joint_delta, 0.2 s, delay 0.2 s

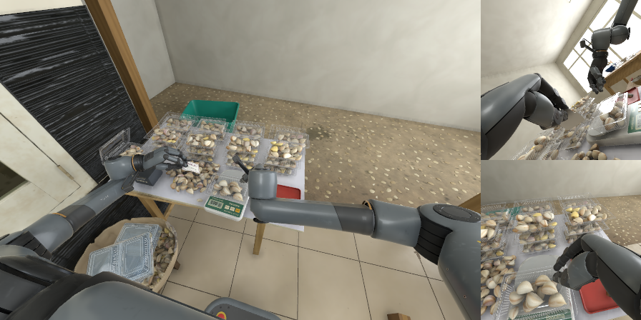R joints 63 31 -87 106 20 -69 145, 533 121 128, 13 57 -81, 89 -43 -16, 0, tips 17 38 124, 24 55 125, 6 44 75, -13 40 67. L joints 0 58 -17 70 -17 72 62, 511 360 158, 42 -69 -59, -28 52 -81, 0, tips 16 -41 123, 24 -52 125, 6 -53 124, -13 -48 121. Torso joints 565. Base. Head 16 46. Camera 128 22 661, 67 19 -72, 28 -96 0

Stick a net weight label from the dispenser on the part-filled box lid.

R500499500499500500500501t499500500i500501500m500500500r500500500 L534499476484490518508501t503489497i499509497m500503498r500500500 B500500500 E499500
